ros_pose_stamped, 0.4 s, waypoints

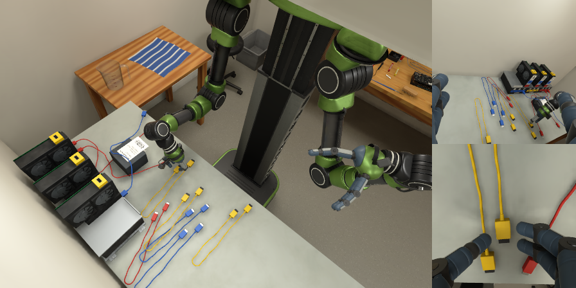R 449 -146 907, -4 -2 -100, 15 -99 2, 30, tips 0 -24 145, 12 23 146, -12 23 146. L 368 352 1346, 81 -50 -30, -40 -85 34, 126, tips 0 75 145, 12 -74 147, -12 -74 147. Base. Camera 810 293 1934, -46 -31 -83, -64 76 7
right_pose: {position: {x: 0.4493, y: -0.1459, z: 0.9072}, orientation: {x: 0.997, y: 0.073, z: -0.023, w: 0.011}}
right_gripper: {position: 0.0295}
right_thumb: {thumb_x: 0.0000, thumb_y: -0.0238, thumb_z: 0.1449}
right_index: {index_x: 0.0115, index_y: 0.0230, index_z: 0.1462}
right_middle: {middle_x: -0.0115, middle_y: 0.0227, middle_z: 0.1465}
left_pose: {position: {x: 0.3680, y: 0.3516, z: 1.3456}, orientation: {x: 0.801, y: -0.076, z: 0.532, w: 0.263}}
left_gripper: {position: 0.1261}
left_thumb: {thumb_x: 0.0000, thumb_y: 0.0752, thumb_z: 0.1454}
left_index: {index_x: 0.0115, index_y: -0.0741, index_z: 0.1465}
left_middle: {middle_x: -0.0115, middle_y: -0.0741, middle_z: 0.1465}
base: {forward: 0.0000, left: 0.0000, turn_left: 0.000}

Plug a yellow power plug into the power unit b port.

right_pose: {position: {x: 0.4476, y: -0.1457, z: 0.8738}, orientation: {x: 0.997, y: 0.062, z: -0.046, w: 0.002}}
right_gripper: {position: 0.0297}
right_thumb: {thumb_x: 0.0000, thumb_y: -0.0234, thumb_z: 0.1449}
right_index: {index_x: 0.0115, index_y: 0.0226, index_z: 0.1462}
right_middle: {middle_x: -0.0115, middle_y: 0.0228, middle_z: 0.1464}
left_pose: {position: {x: 0.3672, y: 0.3517, z: 1.3458}, orientation: {x: 0.801, y: -0.076, z: 0.532, w: 0.263}}
